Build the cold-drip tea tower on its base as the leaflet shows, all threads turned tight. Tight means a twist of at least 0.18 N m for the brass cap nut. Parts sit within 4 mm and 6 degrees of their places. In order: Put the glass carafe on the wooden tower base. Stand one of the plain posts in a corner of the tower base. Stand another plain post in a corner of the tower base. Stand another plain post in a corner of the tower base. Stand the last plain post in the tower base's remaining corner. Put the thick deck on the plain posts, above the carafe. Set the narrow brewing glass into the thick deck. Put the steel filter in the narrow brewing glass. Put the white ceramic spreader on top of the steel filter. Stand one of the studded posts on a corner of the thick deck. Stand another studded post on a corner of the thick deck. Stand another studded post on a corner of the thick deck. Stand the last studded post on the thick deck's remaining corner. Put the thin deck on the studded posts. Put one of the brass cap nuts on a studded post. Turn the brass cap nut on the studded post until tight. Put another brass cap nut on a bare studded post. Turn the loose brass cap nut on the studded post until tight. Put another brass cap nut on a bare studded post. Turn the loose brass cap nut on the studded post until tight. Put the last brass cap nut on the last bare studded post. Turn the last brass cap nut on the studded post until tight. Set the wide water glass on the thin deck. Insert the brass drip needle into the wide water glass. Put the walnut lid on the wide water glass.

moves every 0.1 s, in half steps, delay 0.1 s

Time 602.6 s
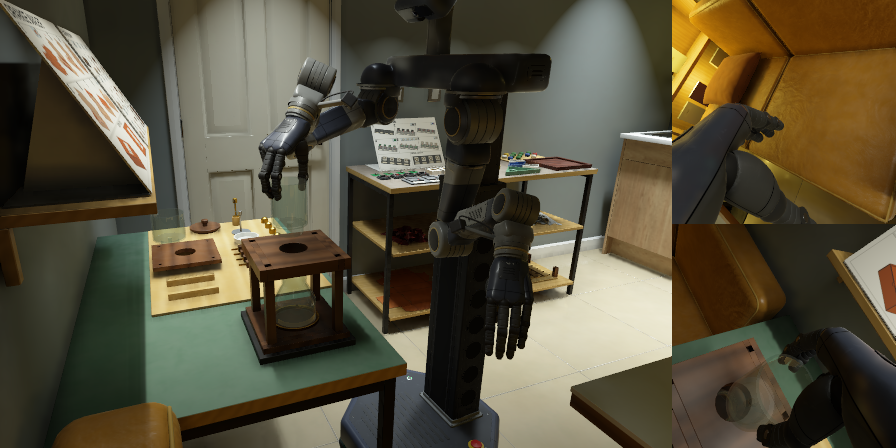C519 R478560471500600500442500418066t515505624i524587626m506587625r490543556l478542551e475546560 L573617434500600500532500595096t515512623i521394624m504394625r487393622l472396602e573604524

hold
hold
hold
R502498502
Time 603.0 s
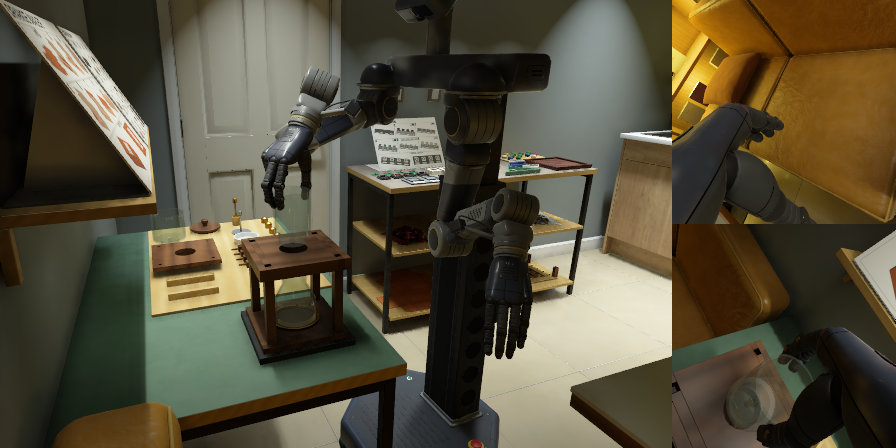C519 R479563470500600499442499419066t515505624i524587626m506587625r490543556l478542551e476548559 L573617435500600500532500595096t515512623i521394624m504394625r487393622l472396602e573604524

R502498502
hold
R499498506
R499498506500502500500
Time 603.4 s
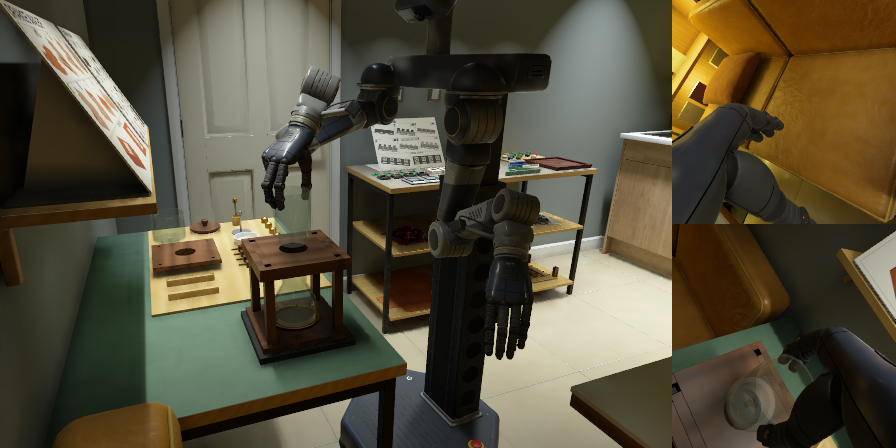C519 R479563470500600499442499419066t515505624i524587626m506587625r490543556l478542551e476548559 L573617434500600500532500595096t515512623i521394624m504394625r487393622l472396602e573604524

R501498506
hold
hold
R502508504
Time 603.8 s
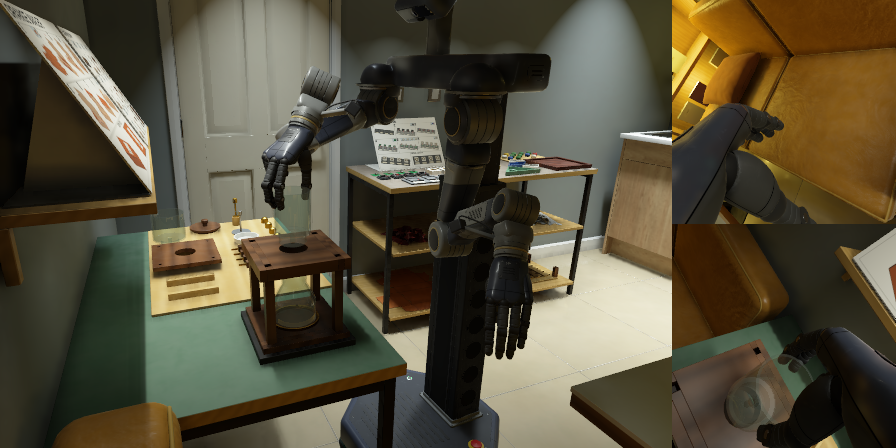C519 R479563470500600499441499419066t515505624i524587626m506587625r490543556l478542551e476548559 L573617434500600500532500595096t515512623i521394624m504394625r487393622l472396602e573604524

R501516506500500498500
R500518504
R500516504
R502516504
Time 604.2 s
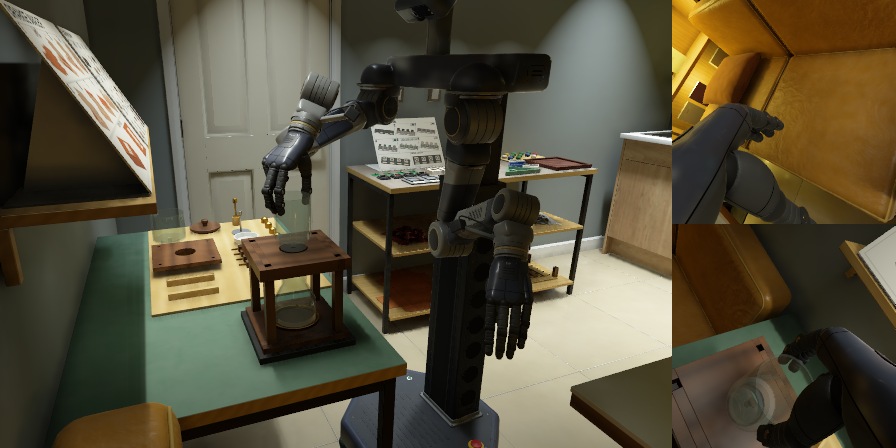C519 R479566470501600499441500419066t515505624i524587626m506587625r490543556l478542551e476550560 L573617434500600500532500595096t515512623i521394624m504394625r487393622l472396602e573604524

R502516504
R502514502
R500512502
hold
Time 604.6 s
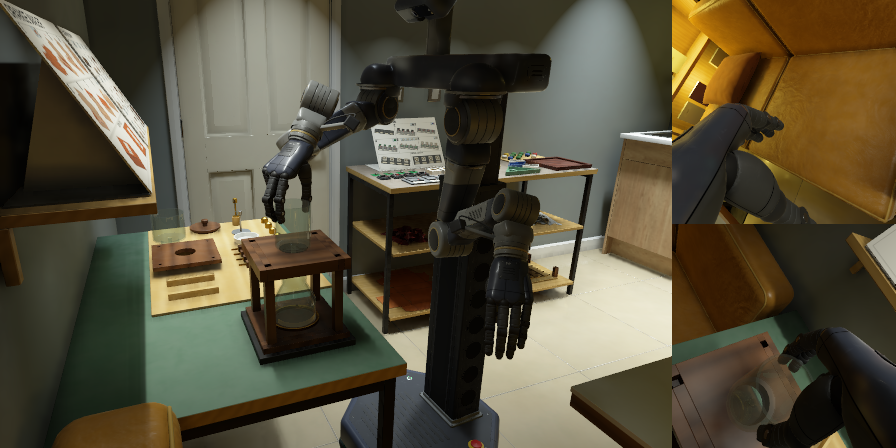C519 R479571471501600500441500419066t515505624i524587626m506587625r490543556l478542551e476553561 L573617434500600500532500595096t515512623i521394624m504394625r487393622l472396602e573604524

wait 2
R502502504t501517500i499492500m500492500
Rt500506500i500497500m500497500
Rt500499500i500501500m500501500
Rt500498500i500502500m500502500
Rt500497500i500503500m500503500
